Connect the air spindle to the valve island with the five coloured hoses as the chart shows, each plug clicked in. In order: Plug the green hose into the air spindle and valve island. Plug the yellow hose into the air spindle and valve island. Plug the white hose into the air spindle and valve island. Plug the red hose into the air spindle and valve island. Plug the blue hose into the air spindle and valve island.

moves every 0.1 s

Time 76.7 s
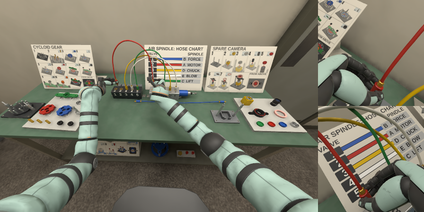C548 R491596387439533572577504563010t511526605i517549605m503549605e550596287 L433597389566532568573498431010t513473604i518450605m504450605e428612275

R497510510510504502500 L508510511509496497500
R500508505507502501500 L505508505508498499500
R500504501504501501500t501517494i501489496m500494497 L502504501t501486496i499509497m500506498
Rt501514496i501491497m500495498 Lt501489497i499507498m500505498
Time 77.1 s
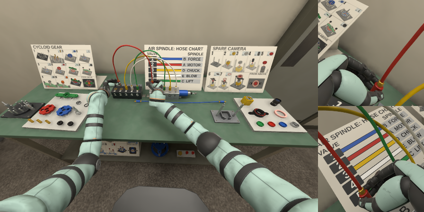C548 R490600389441526576579500561011t511526604i518549605m503549605e546595286 L434600391564525572574503433010t513473604i518450605m503450605e431613274

L501498498
Ri499492497 Lt501488496
hold
hold
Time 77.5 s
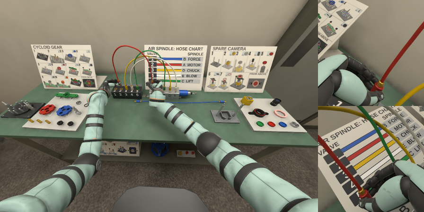C548 R490600389441526576579500561011t510526605i518549605m503550606e546595286 L434600391564525572574503433011t513473604i518450605m503450605e431614274

R502498499
L502498499
R502498498
hold
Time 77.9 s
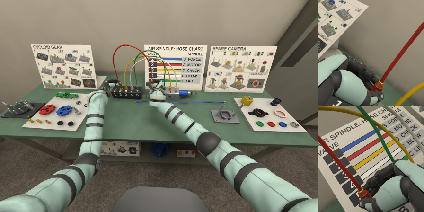C548 R491600389441526576579500561011t510526605i518549605m503550606e546595286 L435600391564525572574503433011t513473604i518450605m503450605e431614274

hold
hold
Rt503514496
hold
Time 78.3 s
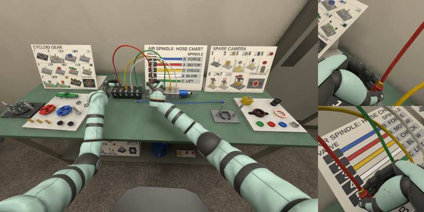C548 R491600389441526576579500561011t511526605i518549605m503550606e546595286 L435600391564525572574503433011t513473604i518450605m503450605e431614274

R501500498499500500500 L500500498500500501500
R501504498497500501500 L500504497499500501500
R501506498496499501500 L500506497498500501500
R502507498495499501500 L501507498498500502500
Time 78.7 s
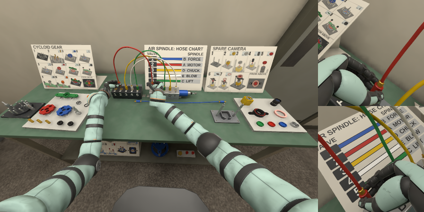C548 R491602389440529575578503562011t511526605i518549605m503550605e546596286 L434603391564528572574503433011t513473604i518450605m503450605e431614273

R502506499496500501500 L501506498
R501505499 L501505499
R501504498 L501504499
R501504498 L501504499
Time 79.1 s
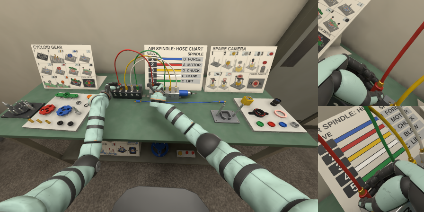C548 R491605389440530574579505562011t511526605i518549605m503550605e546596286 L434606391563529572574503433011t513473604i518450605m503450605e431614272

R501503499 L501503499
R501503499 L501502499
L501501498
Rt502515495i499491496
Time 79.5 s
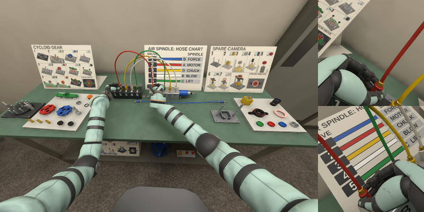C548 R491607389440530574579505562011t512526605i518549605m503550605e545596286 L434607391563528572574503433011t513473604i518450605m503450605e430615272

R501500499t502517494i499490496m500493497 Lt501487496i499509497m500506497
Rt502519493i499488495 Lt502485495i499510496
Rm501492496 Lt502483494i499512495m500507496
hold
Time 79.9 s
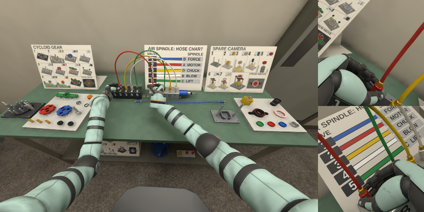C548 R491607389440530574579505562010t512527604i518549605m503550605e546596286 L434607391563528572574503433010t513473604i518450605m503450605e430615272

Li499511496
R500501499t504528488i498482492m500489495 L501501499t503474489i499517493m501509496
R500503499t504530486i498480491m500488495 L501503500t503471487i499518492m501510496
R500505500t504531485m500488494 L501505500t503471486i498519491m501511495
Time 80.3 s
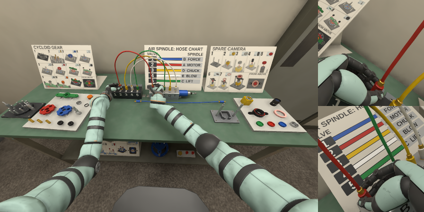C548 R490608390440530574579505562010t512527605i521548605m503549605e545596286 L434608391563528572574503433009t513472604i520451605m503450605e430615273

R500506501 L501506501
R500506501 L501506502
hold
hold
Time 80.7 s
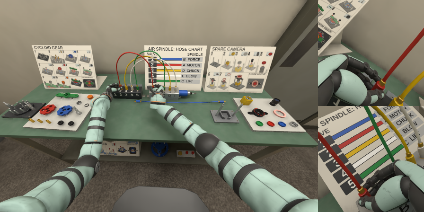C548 R490609390440530574579505562009t512527604i519549605m502549605e544596287 L434609392563528572574503433009t515473604i523452605m504451604e430615273

Ri497479490
hold
hold
hold
R499505500 L500503502i493519491
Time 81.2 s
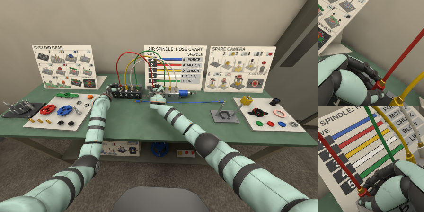C548 R490609390440530574579505562009t512527604i519549605m502549605e544596287 L434609392563528572574503433009t515473604i523452605m504451604e430615273

R499507500 L499504502
R498509500e500498502 L499505503
R498509500 L499505503
R498508501
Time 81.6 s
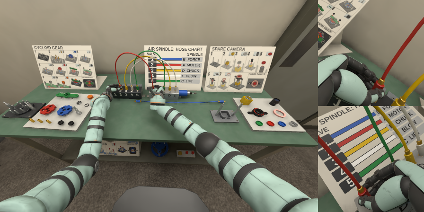C548 R490610390440529574579505562009t513528604i520549606m502550605e544595288 L433610393563528572574503433009t516472604i519450605m503452604e429614274

R498505501
hold
Lt499472486i498522489m501509496
hold
L501506500
L502507499
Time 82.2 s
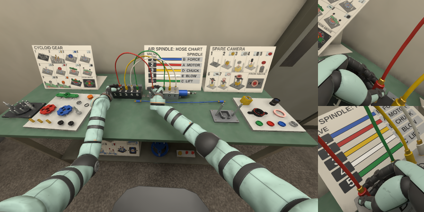C548 R490610391440530574579505562009t513528604i520549606m502550605e544595288 L433610393563528572574504433009t516472604i518450605m504451604e429614274

hold
Lt498472487
L502506501
hold
